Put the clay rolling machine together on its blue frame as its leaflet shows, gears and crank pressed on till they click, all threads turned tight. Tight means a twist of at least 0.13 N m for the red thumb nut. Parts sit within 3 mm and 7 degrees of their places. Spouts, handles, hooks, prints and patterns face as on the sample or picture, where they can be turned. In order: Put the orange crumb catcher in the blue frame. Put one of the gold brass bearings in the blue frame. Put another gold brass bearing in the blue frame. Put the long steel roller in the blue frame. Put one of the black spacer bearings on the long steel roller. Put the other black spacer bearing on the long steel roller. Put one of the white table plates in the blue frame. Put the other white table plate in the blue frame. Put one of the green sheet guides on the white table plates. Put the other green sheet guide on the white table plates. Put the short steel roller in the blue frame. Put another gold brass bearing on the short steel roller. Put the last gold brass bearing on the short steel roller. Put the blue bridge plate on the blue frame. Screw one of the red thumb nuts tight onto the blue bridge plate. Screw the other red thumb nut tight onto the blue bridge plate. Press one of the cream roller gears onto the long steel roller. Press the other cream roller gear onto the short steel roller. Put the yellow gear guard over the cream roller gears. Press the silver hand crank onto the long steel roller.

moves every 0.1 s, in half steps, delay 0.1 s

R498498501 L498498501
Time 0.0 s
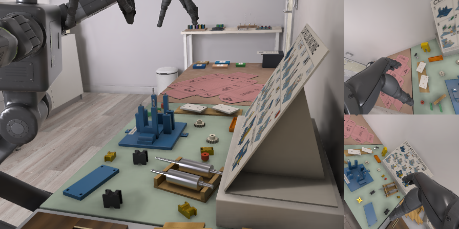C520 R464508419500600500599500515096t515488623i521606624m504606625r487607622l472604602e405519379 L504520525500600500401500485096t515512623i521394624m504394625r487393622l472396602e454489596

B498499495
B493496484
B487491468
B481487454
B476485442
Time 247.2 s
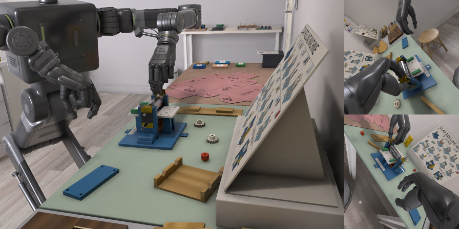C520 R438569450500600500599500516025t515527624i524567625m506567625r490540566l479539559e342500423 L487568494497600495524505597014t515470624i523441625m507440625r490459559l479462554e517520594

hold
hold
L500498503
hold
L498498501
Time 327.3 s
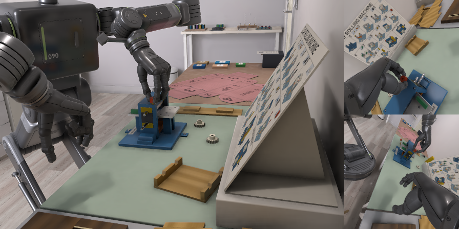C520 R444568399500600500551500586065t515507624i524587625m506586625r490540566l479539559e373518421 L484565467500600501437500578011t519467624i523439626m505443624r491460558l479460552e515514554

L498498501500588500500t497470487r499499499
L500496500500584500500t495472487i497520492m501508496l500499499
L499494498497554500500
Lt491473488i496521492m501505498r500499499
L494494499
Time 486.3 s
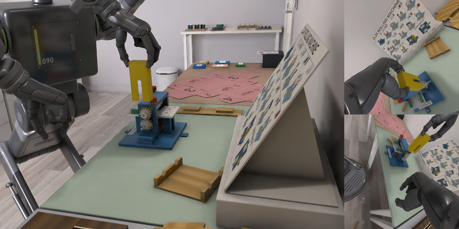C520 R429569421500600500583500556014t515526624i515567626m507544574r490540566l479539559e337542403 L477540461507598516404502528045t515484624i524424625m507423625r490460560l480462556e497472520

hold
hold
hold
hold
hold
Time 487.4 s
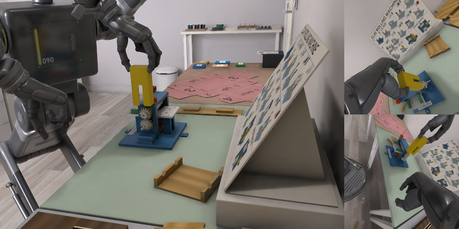C520 R429569421500600500583500556014t515526624i515567626m507544574r490540566l479539559e337542403 L477542461507598517404502528045t515484624i524424625m507423625r490460560l480462556e497473520

L501512492500492500500
L501520494
L500528500
L501538504
L502548506
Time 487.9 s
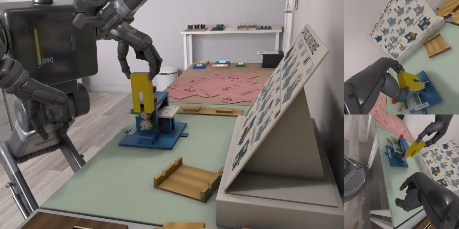C520 R429569421500600500583500556014t515526624i515567626m507544574r490540566l479539559e337542403 L478549460507598517403502525045t515484624i524424625m507423625r490460560l480462556e497476516

L499550506
L501548504
L500544503e500518484
L500540503
L500528503
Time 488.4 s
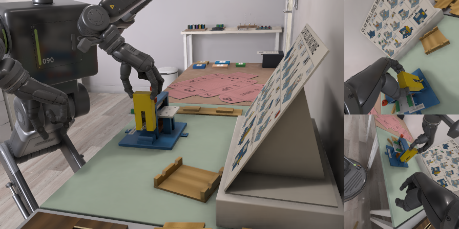C520 R429569421500600500583500556014t515526624i515567626m507544574r490540566l479539559e337542403 L478562460507598517403502525045t515484624i524424625m507423625r490460560l480462556e498482511

L501516504
L501510504
L500508503
L500508503
L501510504
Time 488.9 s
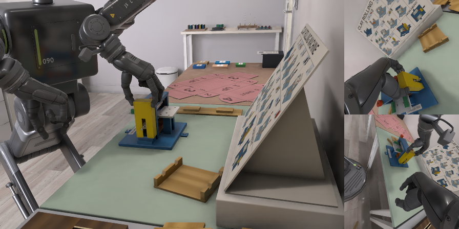C520 R429569421500600500583500556014t515526624i515567626m507544574r490540566l479539559e337542403 L478566460507598517403502525045t515484624i524424625m507423625r490460560l480462556e499484510

L501512504
L501514504
L500512503
L501510502
L501504502
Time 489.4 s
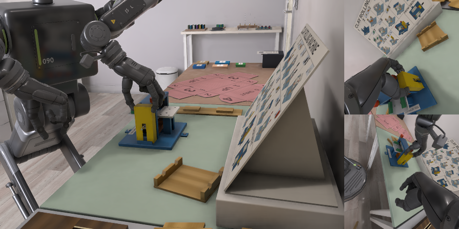C520 R429569421500600500583500556014t515526624i515567626m507544574r490540566l479539559e337542403 L478570461507598517403502525045t515484624i524424625m507423625r490460560l480462556e499487509

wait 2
Lt502482497i499509499m500509498l500501500
Lt500494500i500503500m500503500l500501500
Lt500501500i500499500m500499500l500499500
Lt500501500i500499500m500499500l500499500
Lt500501500i500498500m500498500
Lt500502500i500497500m500497500
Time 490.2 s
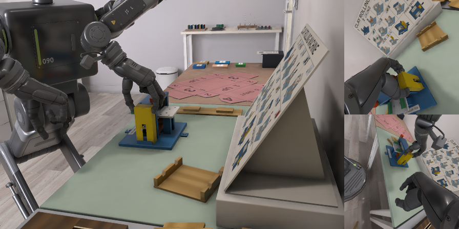C520 R429569421500600500583500556014t515526624i515567626m507544574r490540566l479539559e337542403 L478570461507598517403502525050t514487624i524423625m507422625r490460559l479462555e499487509

Lt500505500i500494500m500494500r500500501l501500501
Lt501505500i500494500r500500503l501500502
Lt501503500r500500504
L500498503m499498500r500500504l500500501
Lr500499503l500499501
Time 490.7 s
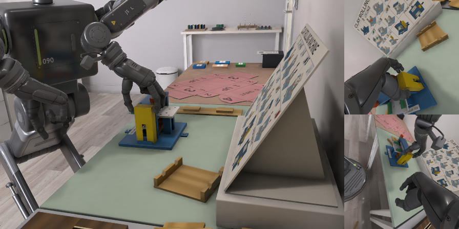C520 R429569421500600500583500556014t515526624i515567626m507544574r490540566l479539559e337542403 L478570461507598517403502525060t515492624i524416625m507416625r490460563l479462557e499487509

Lr500500502
Lr500500502
Lt500499500l500500501
Ll500500501
R500496503 L500496503
R500486503 L500486503l500499501
R500474503 L500472503
R501460504 L500456503
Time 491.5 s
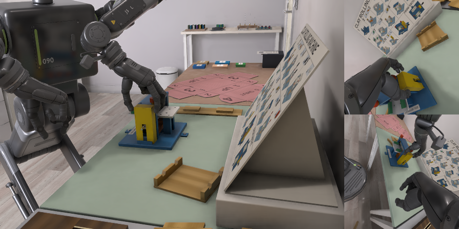C520 R429567421500600500583500556014t515526624i515567626m507544574r490540566l479539559e338541403 L478569461507598517403502525060t515491624i524416625m506415625r490460566l479461559e499485510

R500448503 L501444504e495468519
R501442502 L501440502e493464521
R500446503 L500440503
R500458503 L500452503
R500470503 L500468503
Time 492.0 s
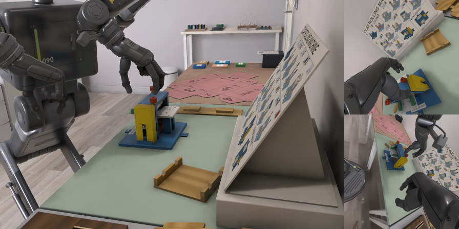C520 R429554421500600500583500556014t515526624i515567626m507544574r490540566l479539559e341537401 L478554461507598517403503525060t515491624i524416625m506415625r490460566l479461560e498477515

R501482502 L501482502
hold
hold
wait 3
R501498504
R502498506
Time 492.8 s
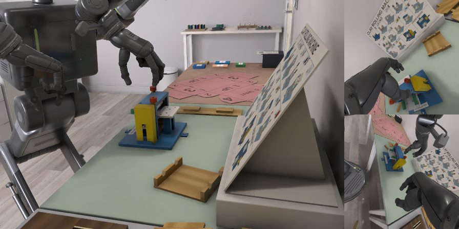C520 R429551421500600500583500556014t515526624i515567626m507544574r490540566l479539559e342536401 L478551461507598517403502525060t515491624i524416625m506415625r490460566l479461560e498477516

hold
hold
hold
B500500502
B500500507
B500500515
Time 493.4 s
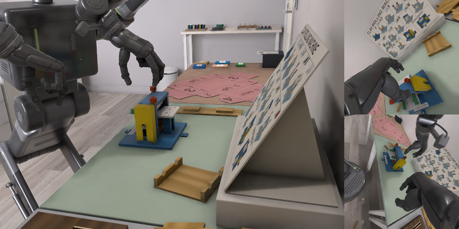C520 R430551422500600500582500557014t515526624i515567626m507544574r490540566l479539559e344536400 L478551461507598517403502524060t515491624i524416625m506415625r490460566l479461560e498477516

B500500523
B500500531
B500501538
B500501544
B500501551
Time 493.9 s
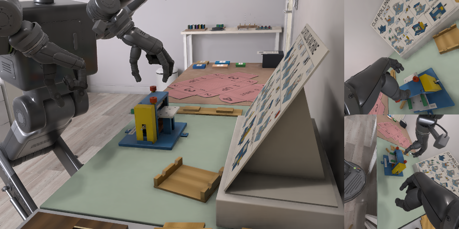C520 R443551428500600500575500567014t515526624i515567626m507544574r490540566l479539559e360536395 L486551473504598518401502512060t515491624i524416625m506415625r490460566l479461560e499477530

B500500557
B500500563
B500501567
B500501571
B500501575
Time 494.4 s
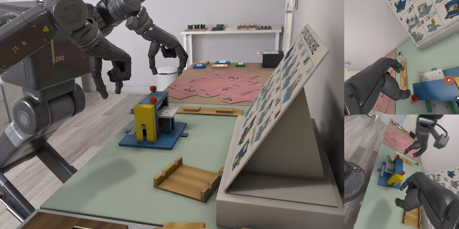C520 R466551443500600500556500583014t515526624i515567626m507544574r490540566l479539559e393536392 L496551497500598518401502487060t515491624i524416625m506415625r490460566l479461560e495477556

L498498504 B500501579
B500501581
B499501582
B499501581
B500501581
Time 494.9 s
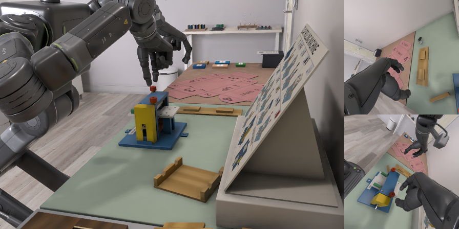C520 R488551470500600500528500596014t515526624i515567626m507544574r490540566l479539559e434536399 L500551531494598517409502458060t515491624i524416625m506415625r490460566l479461560e481477586

B500500582
B500500579
B500501577
B500501572
B500501570
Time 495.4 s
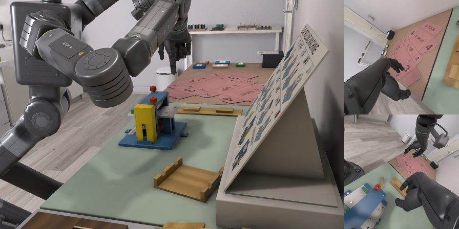C520 R501551501500600500498500600014t515526624i515567626m507544574r490540566l479539559e470536417 L494551563490598515426502433060t515491624i524416625m506415625r490460566l479461560e459477610

B500501565
B500501560
B500500554
B500500548
B500500541
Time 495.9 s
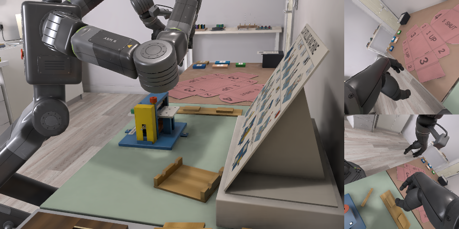C520 R504551526500600500476500597014t515526624i515567626m507544574r490540566l479539559e493536437 L484551585487598512443502418060t515491624i524416625m506415625r490460566l479461560e440477623

B500501534
B500500526
B500500519
B500500511
hold
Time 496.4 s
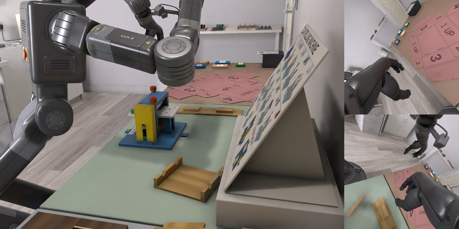C520 R503551536500600500468500595014t515526624i515567626m507544574r490540566l479539559e501536447 L478551593485598511451502413060t515491624i524416625m506415625r490460566l479461560e431477627

hold
hold
Rt500498500i500503500m499500502
Rt500489502i500514502m499502516
Rt500475502i504527502m498513537
Rt501467499i504529500m498544547
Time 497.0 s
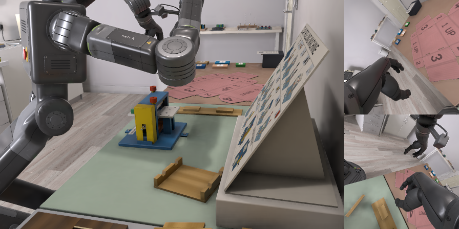C520 R503551536500600500468500595025t514520626i515576627m506544583r490540566l479539559e501536447 L478551593485598511451502413060t515491624i524416625m506415625r490460566l479461560e431477627

Rt501472496i507524496m500554534
Ri506513496m502542515
Rt500493498i504507498m502526501
hold
hold
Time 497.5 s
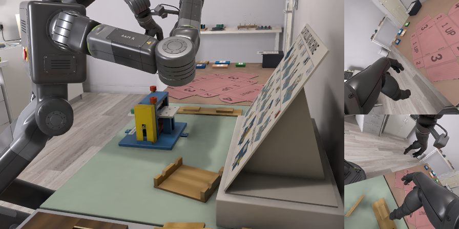C520 R503551536500600500468500595096t515488623i524606624m506602626r490540566l479539559e501536447 L478551593485598511451502413060t515491624i524416625m506415625r490460566l479461560e431477627

hold
R498496501t500503501i500496501m500499500 L497496500
R506492498500504500500t500512501i500491501m500493500 L498486494500504500500
R516490495500510500500t500517501i500486501m500487500 L499478486499512498500
R537500489502520499500i500487500m500487500 L501474472496522498500
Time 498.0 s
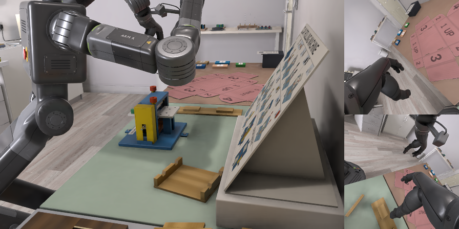C520 R505550536500600500471500596085t515498624i523597625m506599625r490540566l479539559e500536446 L478549591486598511447502415060t515491624i524416625m506415625r490460566l479461560e430476627

R556514487502528499500t500512500i500488500m500487500 L501474459494530499500
R568524482502532499500t500513500i500488500m500488500 L501478453496534498500
R572528482502534499500t500513500i500488500m500488500 L503480452496536498500
R574532480502536499500t500512500i500488500m500488500 L501480453494536499500
R572532482500536497500t500510500i500488500m500488500 L503482455494534499500
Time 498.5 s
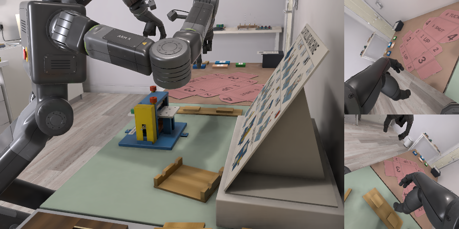C520 R524557531500600502501498600046t515517624i523577625m506580625r490540566l479539559e497537441 L480543579490599511423500436060t515491624i524416625m506415625r490460566l479461560e429474626

R572532482500538497500t500509500i500489500m500488500 L503482455493534498500e499496496
R572532482502536499500t500507500i500495500m500494500 L501482453493536498500
R572532482502536499500t500502500i500496500m500495500 L501482453493536498500
R573530483502536499500i500499500m501500500 L501484453494534499500
R573532483502536499500t500503499i500497499m500497499r500500499 L503482455496534498500
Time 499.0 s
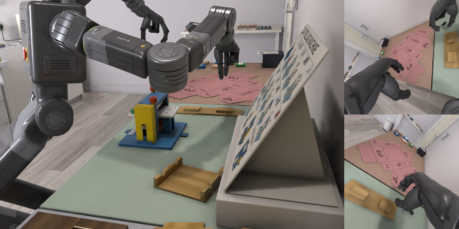C520 R545567526501600503535497594027t515525624i524567625m506568625r490540566l479539559e496539440 L481539566495600508407498465060t515491624i524416625m506415625r490460566l479461560e430474625

R572534482500536497500t500501500i500499500m500498500r500500501 L503482455495536497500
R572532482500536497500t500503500i500498500r500500499 L501484453493536498500
R572532482500536497500t501507498i500496499m500497499r500500498l500501498 L501484453494534499500
R573532483503536498500t500500501i500501500m500500501r500500501l500501500 L503482455494534499500e508504494
R570532483503536498500r500500501l500500501 L503484455494534499500
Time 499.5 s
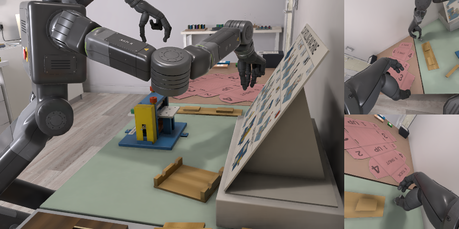C520 R566577521503600503565496576018t516531623i523563625m506565625r490540565l478539558e497542444 L483535552498600505400498498060t515491624i524416625m506415625r490460566l479461560e432476624

R566532484500534497500t499496501i500503501m500501501 L501484453493536498500
R559532487500530497500 L501484456493534498500
R541526491500522497500 L502484463496528498500
R522518495499512498500e504504512 L499488470497522500500
R506510498e504498505 L498492481497514500500
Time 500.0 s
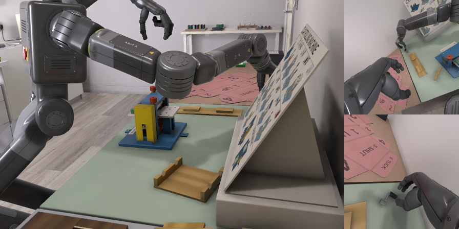C520 R580585517504600503581495559024t515527624i524566625m506566626r490540566l478539560e500545450 L484531541500600501403500526060t515491624i524416625m506415625r490460566l479461560e435479623

hold
hold
R498494501
R498496501
hold
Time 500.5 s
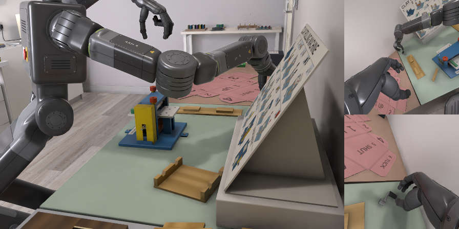C520 R580586517504600503581495559024t515527624i524566625m506566626r490540566l478539560e500545450 L484531540500600500404500528060t515491624i524416625m506415625r490460566l479461560e435480623

R497496502
R498496504
hold
hold
hold
R498510501
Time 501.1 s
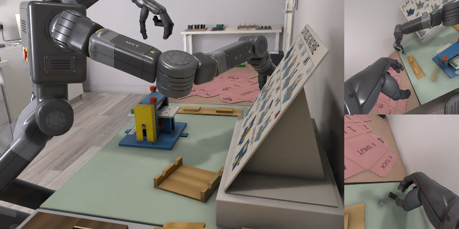C520 R580586518504600503581495559024t515527624i524566625m506566626r490540566l478539560e500545451 L484531540500600500404500528060t515491624i524416625m506415625r490460566l479461560e435480623

R497524502
R497530502
R498530501502502499500
R498528501
R498520501500500500500
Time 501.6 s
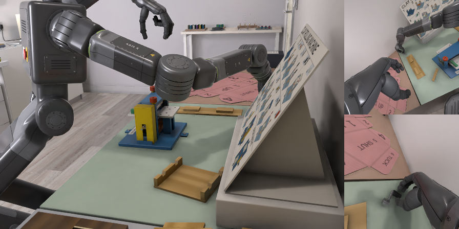C520 R580594518505600503581494558024t515527624i524566625m506566626r490540566l478539560e499548451 L484531540500600500404500528060t515491624i524416625m506415625r490460566l479461560e435480623

R496510501
R496502501
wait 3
Rt501503501i500497500m500497500
Rt500505500i500495500m500494500
Ri500495500
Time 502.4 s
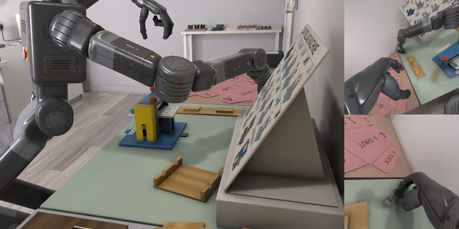C520 R580595518504600503581495558022t515528625i524565626m506565626r490540566l478539560e499549452 L484531540500600500404500528060t515491624i524416625m506415625r490460566l479461560e435480623

Rt500506500i500494500m500494500
Rt500505500i500494500m500494500
Rt501500500i500496500m500499500
R498500501t501506498i500498499m500498498r500500499l501500499
Rt501511496i499496498m500496497r500500497l501500498
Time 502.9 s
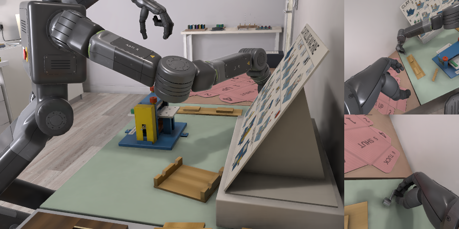C520 R580595518504600503581495558013t515531625i524559626m506559626r490540566l479539559e499549452 L484531540500600500404500528060t515491624i524416625m506415625r490460566l479461560e435480623

Rt501515495i499495497m500494497l501500497
Ri499494498r500500497
Ri499493498m499493497r500500497l501500497
Rr500500497
Rr500500497l500500498
Rl501499500
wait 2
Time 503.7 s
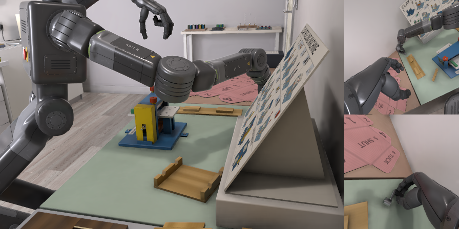C520 R580595518504600503581495558012t515532624i524559626m506559625r490540560l480537556e499549452 L484531540500600500404500528060t515491624i524416625m506415625r490460566l479461560e435480623

Rl501499501
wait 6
R498492501
R498484501
R498470501
R497456500
R497442500
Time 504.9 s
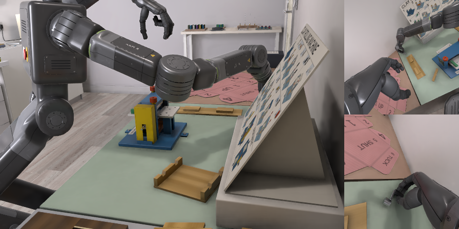C520 R580590518504600503581495558012t515532624i524559626m506559625r490540560l480537556e500547451 L484531540500600500404500528060t515491624i524416625m506415625r490460566l479461560e435480623

R497430500
R497422500
R498416501
R498410501
R497406502e512462506
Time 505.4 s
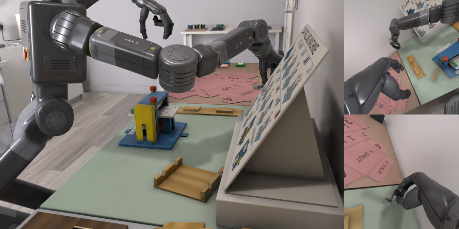C520 R580570518504600503581495558012t515532624i524559626m506559625r490540560l480537556e502540451 L484531540500600500404500528060t515491624i524416625m506415625r490460566l479461560e435480623

R497410502
R497422500
R497442500
R498460501
R498478501
